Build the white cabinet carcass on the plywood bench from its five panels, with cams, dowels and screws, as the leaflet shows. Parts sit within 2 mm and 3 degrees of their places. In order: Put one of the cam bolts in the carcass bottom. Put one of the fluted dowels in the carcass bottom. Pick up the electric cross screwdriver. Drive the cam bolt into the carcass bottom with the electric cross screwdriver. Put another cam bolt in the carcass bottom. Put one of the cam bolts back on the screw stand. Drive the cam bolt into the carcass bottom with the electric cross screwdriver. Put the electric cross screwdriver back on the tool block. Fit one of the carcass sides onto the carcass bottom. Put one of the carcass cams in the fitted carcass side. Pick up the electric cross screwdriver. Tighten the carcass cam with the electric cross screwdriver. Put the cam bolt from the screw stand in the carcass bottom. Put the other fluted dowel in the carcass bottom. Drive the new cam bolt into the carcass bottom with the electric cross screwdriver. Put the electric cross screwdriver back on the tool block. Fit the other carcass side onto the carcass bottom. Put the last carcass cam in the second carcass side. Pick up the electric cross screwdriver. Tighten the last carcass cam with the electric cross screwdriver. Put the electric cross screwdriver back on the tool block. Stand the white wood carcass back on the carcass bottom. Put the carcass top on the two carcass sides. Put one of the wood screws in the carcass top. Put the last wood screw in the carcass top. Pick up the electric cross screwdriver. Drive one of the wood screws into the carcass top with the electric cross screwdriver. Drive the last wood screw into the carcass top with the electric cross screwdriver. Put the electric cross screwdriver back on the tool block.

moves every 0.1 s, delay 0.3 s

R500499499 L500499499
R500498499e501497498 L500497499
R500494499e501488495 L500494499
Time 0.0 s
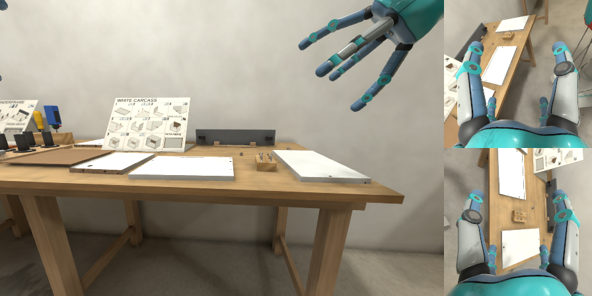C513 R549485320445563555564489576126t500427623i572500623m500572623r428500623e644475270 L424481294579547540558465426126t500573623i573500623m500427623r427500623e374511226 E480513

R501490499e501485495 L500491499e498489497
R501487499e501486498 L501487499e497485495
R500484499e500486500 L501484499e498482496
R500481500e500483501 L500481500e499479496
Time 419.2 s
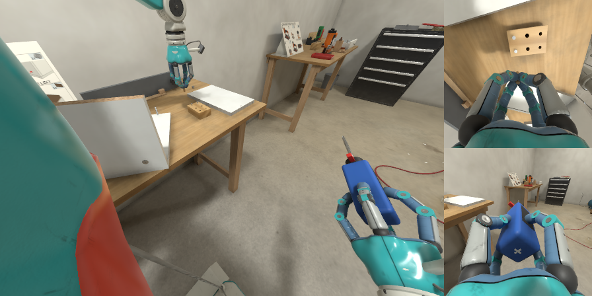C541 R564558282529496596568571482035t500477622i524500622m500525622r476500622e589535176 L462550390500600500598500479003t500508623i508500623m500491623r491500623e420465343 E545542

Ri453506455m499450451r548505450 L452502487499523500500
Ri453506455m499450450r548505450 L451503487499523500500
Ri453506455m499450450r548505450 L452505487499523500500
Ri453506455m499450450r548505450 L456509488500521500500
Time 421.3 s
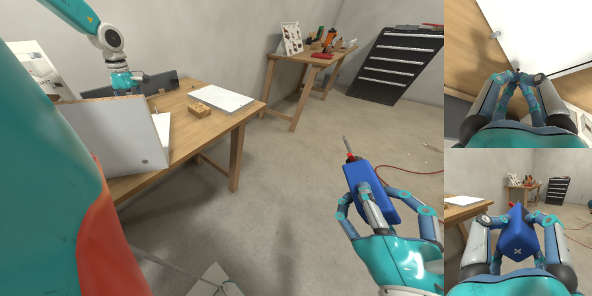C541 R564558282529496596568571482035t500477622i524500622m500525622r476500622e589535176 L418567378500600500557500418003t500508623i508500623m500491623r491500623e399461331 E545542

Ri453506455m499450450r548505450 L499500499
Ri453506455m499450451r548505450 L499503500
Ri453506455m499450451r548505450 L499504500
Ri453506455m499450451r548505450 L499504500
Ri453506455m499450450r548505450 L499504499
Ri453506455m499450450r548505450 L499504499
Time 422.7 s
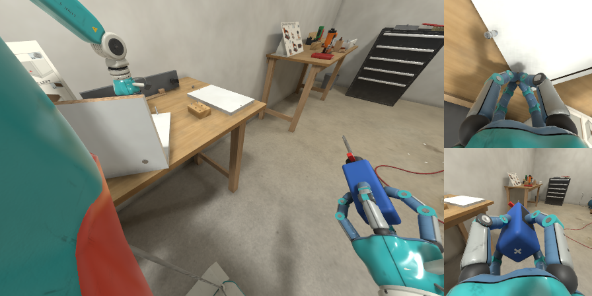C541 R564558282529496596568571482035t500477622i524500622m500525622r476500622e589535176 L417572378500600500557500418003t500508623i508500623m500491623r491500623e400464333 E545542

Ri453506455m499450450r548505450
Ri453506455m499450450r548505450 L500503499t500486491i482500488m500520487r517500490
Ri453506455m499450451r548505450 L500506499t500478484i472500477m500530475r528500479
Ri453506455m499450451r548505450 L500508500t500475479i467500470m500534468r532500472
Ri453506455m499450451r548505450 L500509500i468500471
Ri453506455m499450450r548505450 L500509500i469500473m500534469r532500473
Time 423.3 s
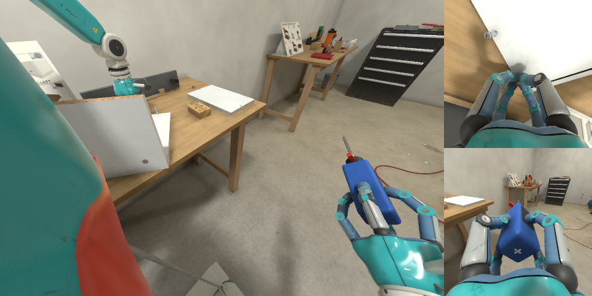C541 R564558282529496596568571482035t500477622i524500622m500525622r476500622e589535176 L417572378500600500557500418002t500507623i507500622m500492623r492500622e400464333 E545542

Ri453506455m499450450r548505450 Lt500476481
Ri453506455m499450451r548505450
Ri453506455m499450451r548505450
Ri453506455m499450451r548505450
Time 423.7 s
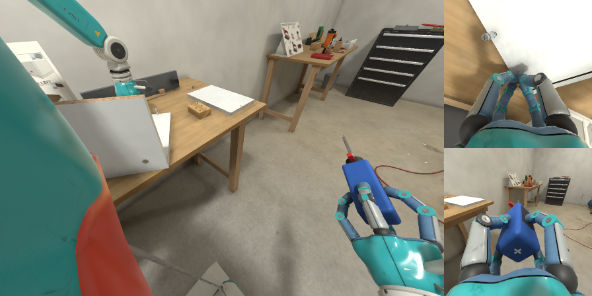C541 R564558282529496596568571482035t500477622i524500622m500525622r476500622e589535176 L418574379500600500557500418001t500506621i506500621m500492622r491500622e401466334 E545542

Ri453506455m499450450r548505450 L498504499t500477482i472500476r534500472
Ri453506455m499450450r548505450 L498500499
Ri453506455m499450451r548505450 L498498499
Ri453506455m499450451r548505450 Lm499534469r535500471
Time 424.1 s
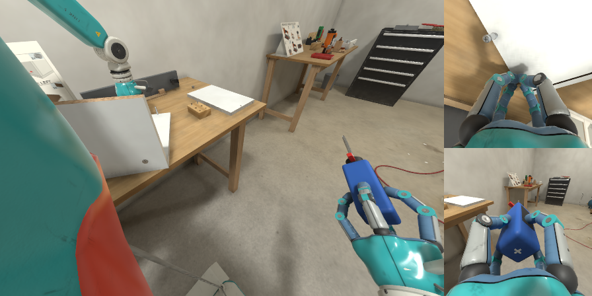C541 R564558282529496596568571482035t500477622i524500622m500525622r476500622e589535176 L418574379500600500557500418000t500506621i504500620m500492622r490500623e401466334 E545542

Ri453506455m499450451r548505450
Ri453506455m499450450r548505450 Lt500479483i475500479m499532471r534500472
Ri453506455m499450450r548505450 Lt499484489i482500487m499526480r527500481
Ri453506455m499450451r548505450 Lt500487492i486500491m499521486r521500487
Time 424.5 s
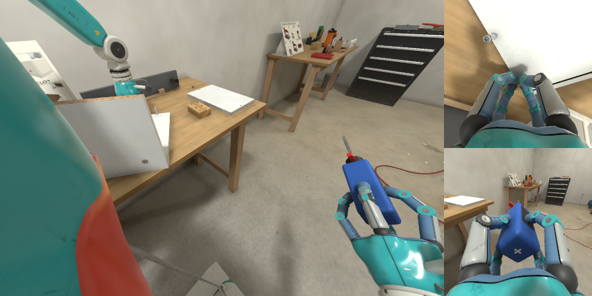C541 R564558282529496596568571482035t500477622i524500622m500525622r476500622e589535176 L418574378500600500557500418000t500506621i504500621m500492622r490500623e401465333 E545542

Ri453506455m499450451r548505450 L499498499t500495497i494500497m500508496r508500496
Ri453506455m499450451r548505450 L499497499t500501500i501500500m500499500r499500500
Ri453506455m499450450r548505450 Lt500502500i501500500m500498500r498500500
Ri453506455m499450450r548505450 Lt500503499i502500499m500498499r497500499
Ri453506455m499450451r548505450 Lt500503499i503500499m500497499r497500499
Ri453506455m499450451r548505450 Lt500509501i512500501m500491500r492500500
Ri453506455m499450451r548505450 L500498500t500509501r494500500
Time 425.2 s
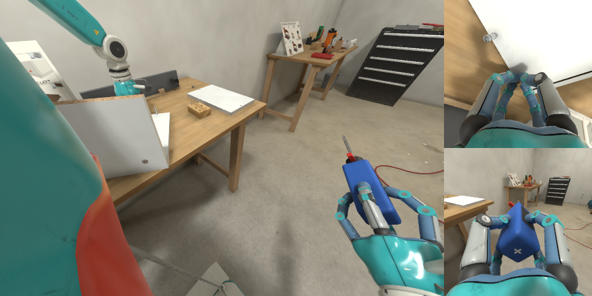C541 R564558282529496596568571482035t500477622i524500622m500525622r476500622e589535176 L418573378500600500557500418005t500508622i507500622m500490623r487500624e401465333 E545542

Ri453506455m499450450r548505450 L500497500t500507501
Ri453506455m499450450r548505450 L500495500i505500501
Ri453506455m499450451r548505450 L500495499t500502501
Ri453506455m499450451r548505450 L500496499
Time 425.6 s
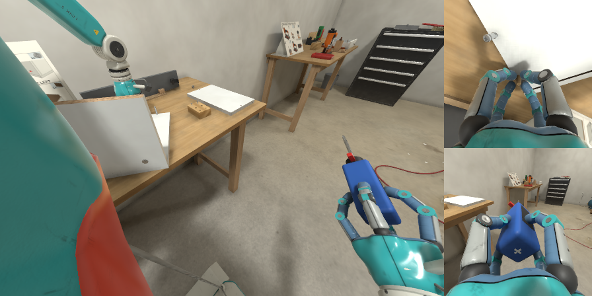C541 R564558282529496596568571482035t500477622i524500622m500525622r476500622e589535176 L417573378500600500557500418019t500516622i515500622m500483622r482500623e401465333 E545542

Rt500534474i453506455m499450451r548505450
Ri453506455m499450451r548505450
Ri453506455m499450450r548505450
Ri453506455m499449450r548505450 L500498499
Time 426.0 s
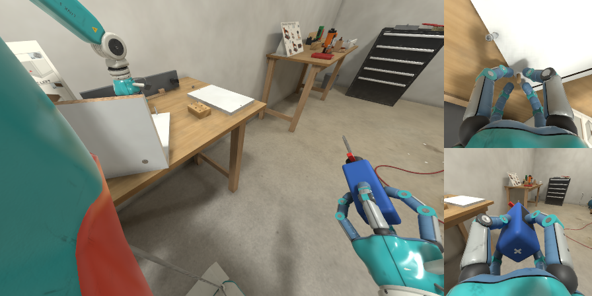C541 R564558282529496596568571482035t500477622i524500622m500525622r476500622e589535176 L418572378500600500557500418025t500519623i519500623m500480623r480500623e400464333 E545542

Ri453506455m499450450r548505450 L500491499
Ri453506455m499449450r548505450 L500482500
Ri453506455m499449450r548505450 L499470500
Ri453506455m499449450r548505450 L500463499
Ri453506455m499449449r548505450 L500467499
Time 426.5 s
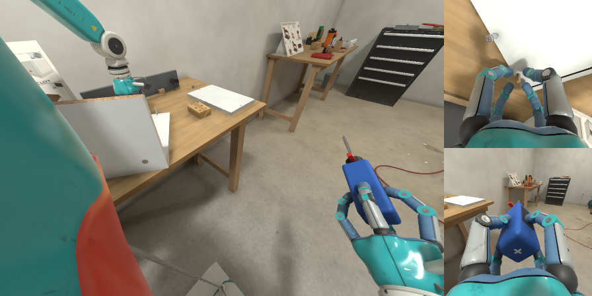C541 R564558282529496596568571482035t500477622i524500622m500525622r476500622e589535176 L418570378500600500557500418026t500520623i519500623m500480623r480500623e400463332 E545542

Ri453506455m499449449r548505450 L500477499
Ri453506455m499449450r548505450 L499488500
Ri453506455m499449450r548505450
Ri453506455m499449449r548505450
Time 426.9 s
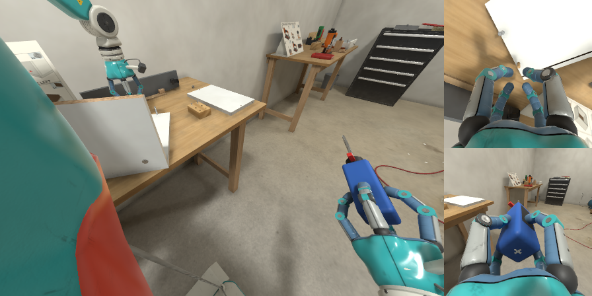C541 R564558282529496596568571482035t500477622i524500622m500525622r476500622e589535176 L418557378500600500557500418026t500520623i519500623m500480623r480500623e396455328 E545542

Ri453506455m499449449r548505450
Ri453506455m499449450r548505450
Ri453506455m499449450r548505450
Ri453506455m499449450r548505450 L500495499
Ri453506455m499449449r548505450 L500488499
Ri453506455m499449449r548505450 L497481497
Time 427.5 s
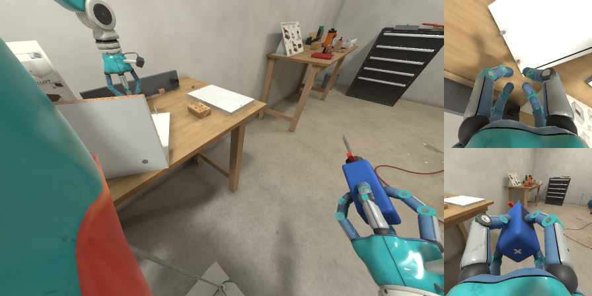C541 R564558282529496596568571482035t500477622i524500622m500525622r476500622e589535176 L418554378500600500557500418026t500520623i519500623m500480623r480500623e395454327 E545542

Ri453506455m499449450r548505450 L492476492
Ri453506455m499449450r548505450 L485477484
Ri453506455m499449450r548505450 L477484477
Ri453506455m499449449r548505450 L472490472
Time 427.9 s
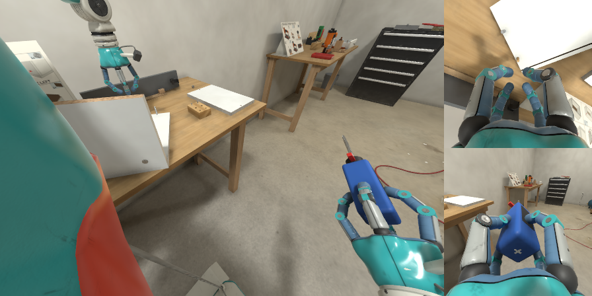C541 R564558282529496596568571482035t500477622i524500622m500525622r476500622e589535176 L417549377500600500557500418026t500520623i519500623m500480623r480500623e394451325 E545542

Ri453506455m499449449r548505450 L470493470
Ri453506455m499449450r548505450 L474495474
Ri453506455m499449450r548505450 L482496481
Ri453506455m499449449r548505450 L490497489
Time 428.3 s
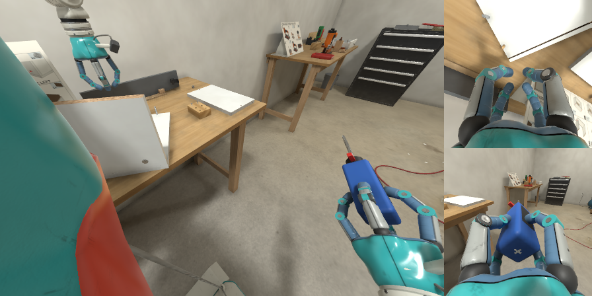C541 R564558282529496596568571482035t500477622i524500622m500525622r476500622e589535176 L407543367500600500557500418026t500520623i519500623m500480623r480500623e389443316 E545542

Ri453506455m499449449r548505450
Ri453506455m499449450r548505450 L498499499
Ri453506455m499449450r548505450
Ri453506455m499449449r548505450
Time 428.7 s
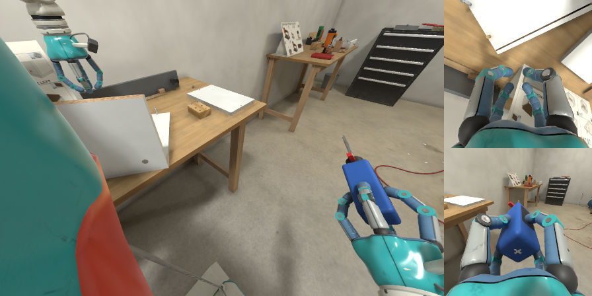C541 R564558282529496596568571482035t500477622i524500622m500525622r476500622e589535176 L400542360500600500557500418026t500520623i519500623m500480623r480500623e387437310 E545542

R500494500i453506455m499449449r548505450
R500486500i453506455m499449449r548505450
R500474500i453506455m499449450r548505450
R499462500i453506455m499449450r548505450
R499453500i453506455m499449450r548505450
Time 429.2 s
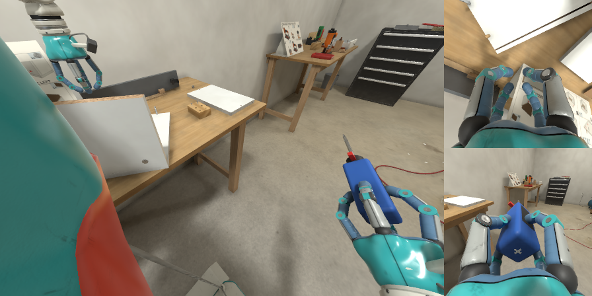C541 R564556282529496596568571482035t500477622i524500622m500525622r476500622e589535176 L400542360500600500557500418026t500520623i519500623m500480623r480500623e387437310 E545542

R500450500i453506455m499449449r548505450e515487504
R500449500i453506455m499449449r548505450e515485507
R500448500i453506455m499449450r548505450e514486509
R499449500i453506455m499449450r548505450e512487511
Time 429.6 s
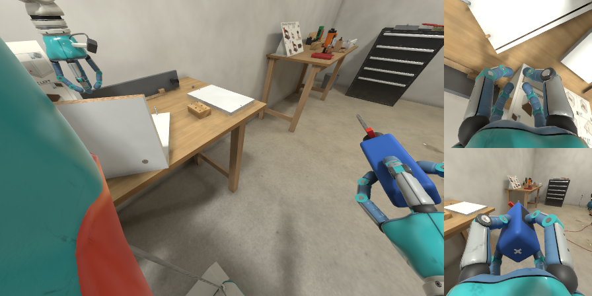C541 R564540282529497596568571482035t500477622i524500622m500525622r476500622e593532175 L400542360500600500557500418026t500520623i519500623m500480623r480500623e387437310 E545542

R499451500i453506455m499449450r548505450e511487514
R500458500i453506455m499449449r548505450e509488513
R500469500i453506455m499449449r548505450e507491510
R500481500i453506455m499449449r548505450e504494507
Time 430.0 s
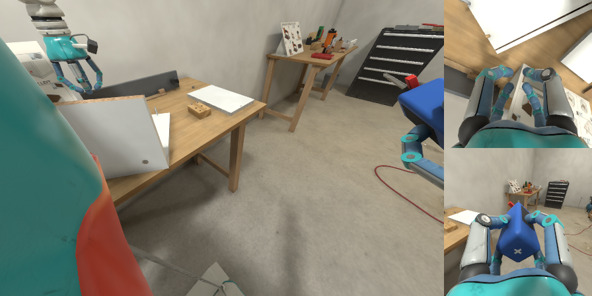C541 R564519282529497596568571481035t500477622i524500622m500525622r476500622e599526179 L400542360500600500557500418026t500520623i519500623m500480623r480500623e387438310 E545542

Ri453506455m499449450r548505450
R499497499501500500500i453506455m499449450r548505450
R499498499i453506455m499449449r548505450
Ri453506455m499449449r548505450
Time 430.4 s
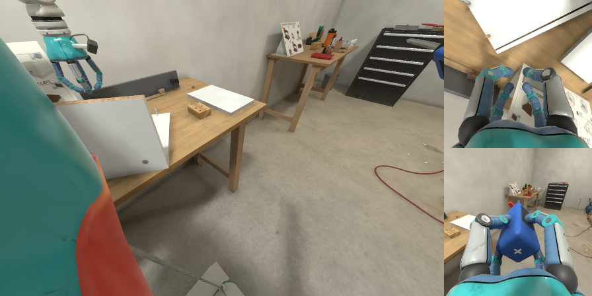C541 R564508282529497596568570481035t500477622i524500622m500525622r476500622e603522184 L400542360500600500557500418026t500520623i519500623m500480623r480500623e387438310 E545542

Ri453506455m499449449r548505450 B500500501
Ri453506455m499449450r548505450 B500500505
Ri453506455m499449450r548505450 B499500512
Ri453506455m499449449r548505450 B499500520
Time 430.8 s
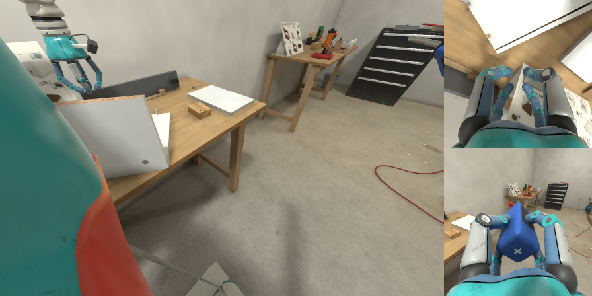C541 R564508282529497596568571482035t500477622i524500622m500525622r476500622e603522184 L400542360500600500557500418026t500520623i519500623m500480623r480500623e387438310 E545542

Ri453506455m499449449r548505450 B499501526
Ri453506455m499449449r548505450 B499501530
R500499501i453506455m499449449r548505450 L499499500 B499502536
Ri453506455m499449449r548505450 B498503542
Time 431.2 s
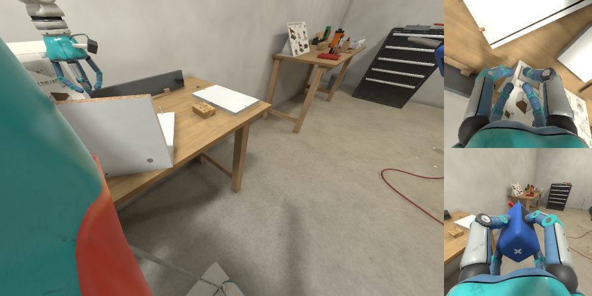C541 R564508282529497596568571482035t500477622i524500622m500525622r476500622e602522183 L400542360500600500557500418026t500520623i519500623m500480623r480500623e387438311 E545542

R499498500i453506455m499449450r548505450 B498504548
Ri453506455m499449450r548505450 B498505553
Ri453506455m499449449r548505450 B498506558
Ri453506455m499449449r548505450 B497507563
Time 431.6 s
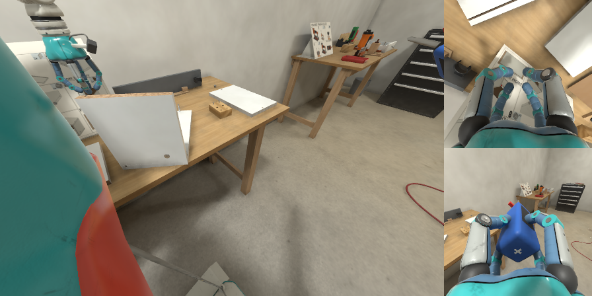C541 R564508282529497596568571482035t500477622i524500622m500525622r476500622e602522182 L400542360500600500557500418026t500520623i519500623m500480623r480500623e388438312 E545542

Ri453506455m499449449r548505450 L499499499 B497509568
R499498499i453506455m499449450r548505450 B497510572
Ri453506455m499449450r548505450 L499499499 B498512576
Ri453506455m499449449r548505450 B498513580
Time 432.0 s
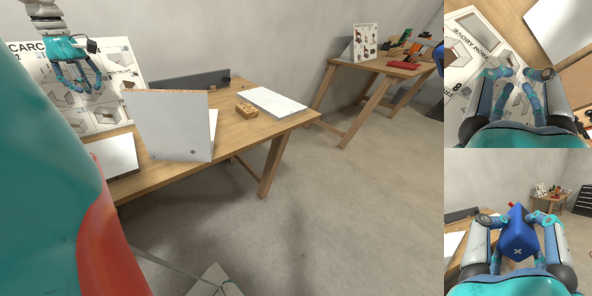C541 R564508282529497596568571482035t500477622i524500622m500525622r476500622e602522182 L400542360500600500557500418026t500520623i519500623m500480623r480500623e389438312 E545542

R499498500i453506455m499449449r548505450 L499499499500499500500 B498515581
Ri453506455m499449449r548505450 B498516585
Ri453506455m499449450r548505450 B499518591
Ri453506455m499450450r548505450 B501520590
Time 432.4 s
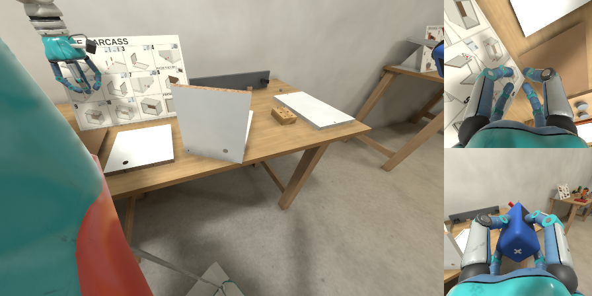C541 R564508282529497596568571482035t500477622i524500622m500525622r476500622e602522182 L400542360500600500557500418026t500520623i519500623m500480623r480500623e389437312 E545542

Ri453506455m499449450r548505450 B500521587
Ri453506455m499449450r548505450 B499522584
Ri453506455m499449450r548505450 B499524585
Ri453506455m499449449r548505450 B499526585
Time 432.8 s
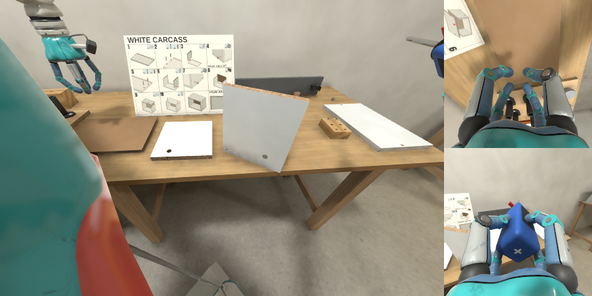C541 R564508282529497596568571482035t500477622i524500622m500525622r476500622e601522181 L399542360500600500557500418026t500520623i519500623m500480623r480500623e390437313 E545542

Ri453506455m499449449r548505450 L500499501 B499528581
Ri453506455m499449449r548505450 B499530578
Ri453506455m499449450r548505450 B499532574
Ri453506455m499449450r548505450 B498534569
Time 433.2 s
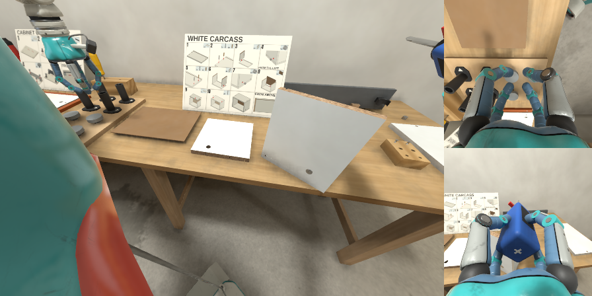C541 R564508282529497596568571482035t500477622i524500622m500525622r476500622e601522181 L400542360500600500557500418026t500520623i519500623m500480623r480500623e390437313 E545542

Ri453506455m499449449r548505450 B497536570
Ri453506455m499449450r548505450 B496537570
Ri453506455m499449450r548505450 L499499500 B496540568
Ri453506455m499449450r548505450 B496541567
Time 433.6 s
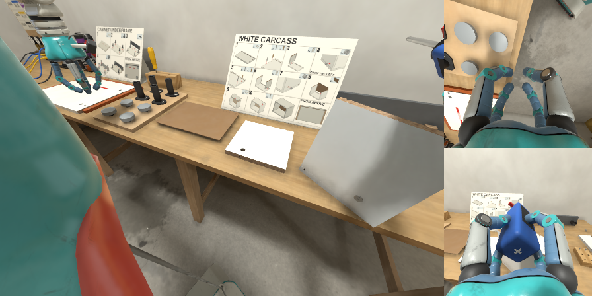C541 R564508282529497596568571482035t500477622i524500622m500525622r476500622e601522181 L400542360500600500557500418026t500520623i519500623m500480623r480500623e389437312 E545542

R499498501i453506455m499449450r548505450 L499499500 B497543562
Ri453506455m499449449r548505450 B497545551
Ri453506455m499449449r548505450 B497547542
Ri453506455m499449449r548505450 L502499501 B495549535
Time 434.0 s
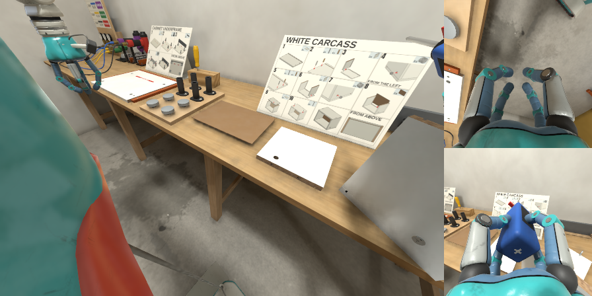C541 R564508282529497596568571482035t500477622i524500622m500525622r476500622e601522181 L399542360500600500557500418026t500520623i519500623m500480623r480500623e389438313 E545542

R500498499i453506455m499449450r548505450 B495550535
Ri453506455m499449450r548505450 B495550544
Ri453506455m499449450r548505450 L496499498500500500500 B496551541
Ri453506455m499449449r548505450 B497553530
